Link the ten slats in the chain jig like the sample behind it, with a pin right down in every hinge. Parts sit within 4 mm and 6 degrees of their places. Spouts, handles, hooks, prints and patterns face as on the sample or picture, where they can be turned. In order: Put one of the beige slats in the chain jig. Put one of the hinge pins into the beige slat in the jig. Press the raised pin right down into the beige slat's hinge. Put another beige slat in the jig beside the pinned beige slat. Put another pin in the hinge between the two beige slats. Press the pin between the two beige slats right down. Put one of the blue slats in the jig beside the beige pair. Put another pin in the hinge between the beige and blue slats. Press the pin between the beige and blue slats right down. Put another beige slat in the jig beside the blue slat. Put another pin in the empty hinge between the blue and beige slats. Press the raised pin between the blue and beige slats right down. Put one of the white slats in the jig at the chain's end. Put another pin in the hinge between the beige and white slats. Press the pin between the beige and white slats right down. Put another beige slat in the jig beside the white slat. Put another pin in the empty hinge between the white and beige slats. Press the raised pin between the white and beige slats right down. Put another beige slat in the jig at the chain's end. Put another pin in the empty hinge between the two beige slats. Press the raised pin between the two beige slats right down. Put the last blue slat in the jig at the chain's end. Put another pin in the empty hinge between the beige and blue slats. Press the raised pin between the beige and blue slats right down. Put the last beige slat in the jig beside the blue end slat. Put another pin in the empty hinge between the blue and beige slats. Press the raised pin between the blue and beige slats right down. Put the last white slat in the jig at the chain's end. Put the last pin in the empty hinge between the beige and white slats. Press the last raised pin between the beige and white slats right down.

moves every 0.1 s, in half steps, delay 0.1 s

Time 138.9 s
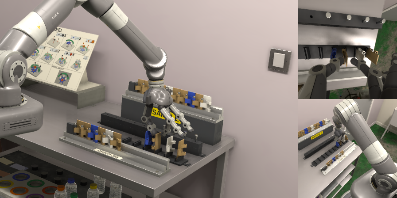C518 R524675699513599491581484444018t500478676i530624657m500519678r470622659e440546684

hold
Rt500505499m500496500r500503498
Rt500506499
R500502500t500506500m500496500
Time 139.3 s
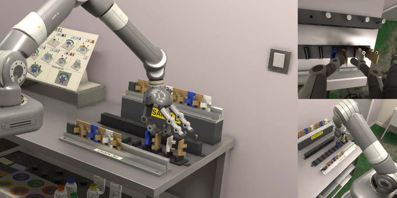C518 R524675700513599491581484444013t500481676i530624657m500517678r470623658e440546684

Rt500505500m500495500
R500502500t500504500
R500502500t500505500m500495500
R500504500t500505500m500495500
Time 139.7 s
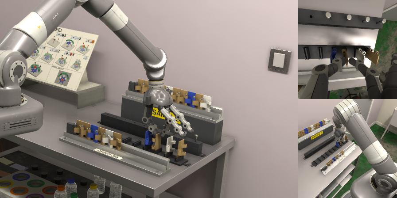C518 R524676700513599491581484444003t500486676i530624657m500512678r470625657e440546684

Rt500505500m500495500
Rt500504498i500499501m500493497r500499501
R500494500t500512494i500494505m500479489r500494505
R499484499t500520489i500493506m500467480r500493506
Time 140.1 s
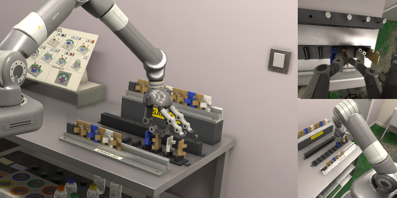C518 R524676700513599491581484444000t500489676i530623658m500511678r470623658e440546684

R499464499t500522488i500492506m500465479r500492506
R497448497499496501500t500522488i500492506m500465479r500492506
R493448490499484501500i500492506r500492506
R486460477500470500500i500492505r500492505
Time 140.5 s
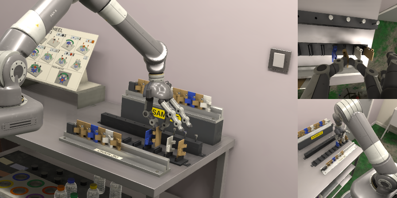C518 R523666699513599492584485448000t500490675i530613666m500510677r470613666e437540680

R478474463500450500500i500492505r500492505
R468486453500434500500i500492505r500492505
R461494451500426500500i500492505r500492505
R456498457500422503500i500492505r500492505
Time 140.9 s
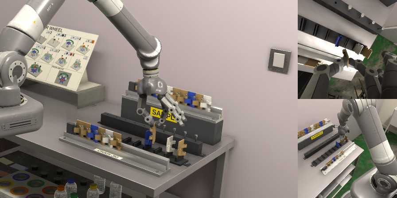C518 R516663689516599499598484492000t500490675i530604672m500510677r470604672e436528666

R450500468500420503500i500494503r500492504
R447502476500420503500
R444502482499420501500
R445504483500424500500i500497501r500497501
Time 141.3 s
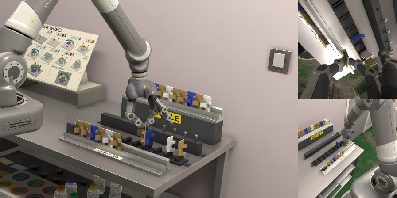C518 R505663684513599507585485551000t500490675i530598675m500510677r470596676e436520651

R454504483501436501500
R465502487500450503500
R479500492500468503500
R486502497499482501500
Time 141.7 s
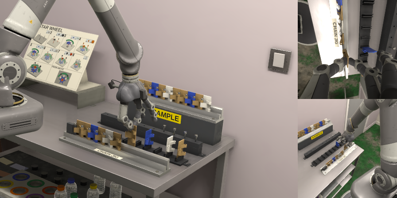C518 R496663681509599512559485579000t500490675i530595676m500510677r470594676e437517643

hold
hold
R500500500501500501500
hold
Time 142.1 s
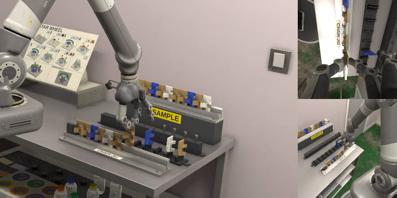C518 R495664681508599512556485581000t500490675i530595676m500510677r470594676e437517642

hold
R500504500
R499510501
R499516501
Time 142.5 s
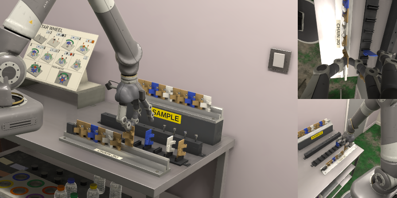C518 R495665681508599512556485581000t500490675i530595676m500510677r470594676e438518643

R500522500
R500524500
R500522500
R499522499
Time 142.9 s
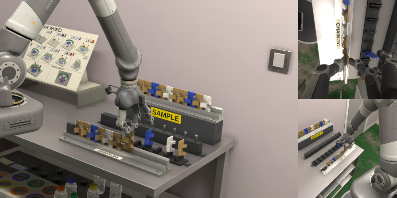C518 R495670681508599512556486581000t500490675i530595676m500510677r470594676e441520644

R500522500
R500520500
R500518500
R500514500
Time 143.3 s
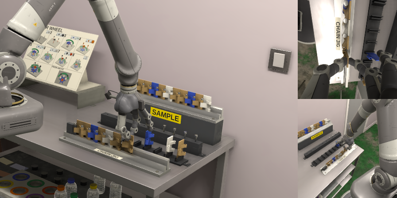C518 R495674681508599512556486581000t500490675i530595676m500510677r470594676e444522646

R499510501
R494506503
R493502504
R490502507
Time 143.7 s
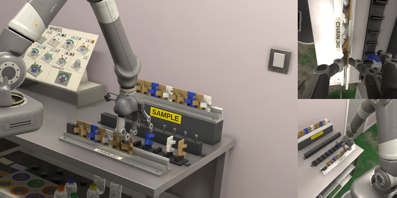C518 R495675682508599512556485581000t500490675i530595676m500510677r470594676e445523646

R489500508
R489500505
R491500505
R493500504
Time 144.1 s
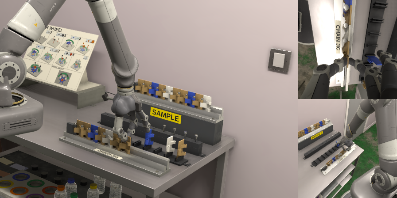C518 R492675683508599512556485581000t500490675i530595676m500510677r470594676e444523647

R496500504
hold
hold
R500500500
hold
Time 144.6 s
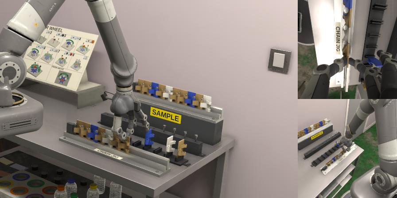C518 R492675684508599512556485581000t500490675i530595676m500510677r470594676e443522648

hold
R500502500t500511495m500481491
Rt500501500m500499500
R500500500t500498500m500501500
R500498500t500497500m500502500
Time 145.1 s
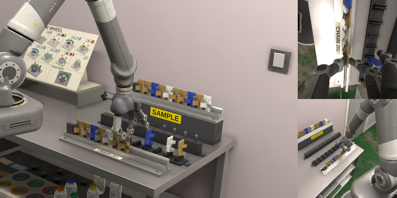C518 R492675684508599512556485581000t500489675i530595676m500512678r470594676e443522648

R500486500t500496499m500502499
R500470500500498500500t500491500i500508496m500507499r500509496
R504456504500494500500t500488501i500518490m500510500r500519490
R511452514500488500500t500490501i500520488r500520489
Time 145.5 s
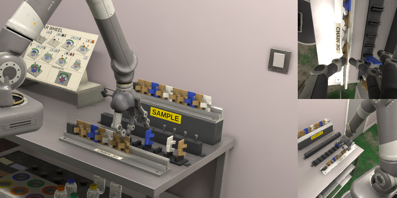C518 R492670684508599513555485582014t500481675i530602673m500518677r470602673e440520645

R529466533499474501500i500518488r500516489
R543486550496458501500i500513490r500512490
R557500565496446501500i500509493r500509492
R564504575497438500500r500507494
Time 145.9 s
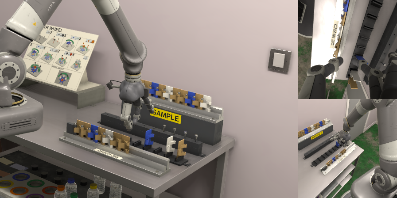C518 R500665694503599512528488595024t500475676i530622660m500523678r470620660e445523647

R566504578499436499500i500503498r500504497
R565502579499436499500i500501499e556556532
R565502579499434499500
R565502579499434499500i500501499
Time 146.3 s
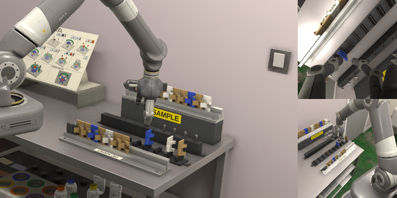C518 R515666712497599510478490597025t500475676i530623659m500523678r470625657e458536654

R565502576499436499500i500503497
R561504575499440496500
R550516563499450496500
R537528547500462497500
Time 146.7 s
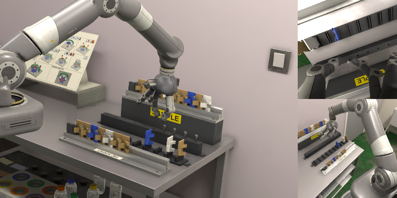C518 R527667727494600506438492578025t500475676i530622659m500523678r470624657e468553662

R524540525501478499500
R510546510
R501536504
R500520503
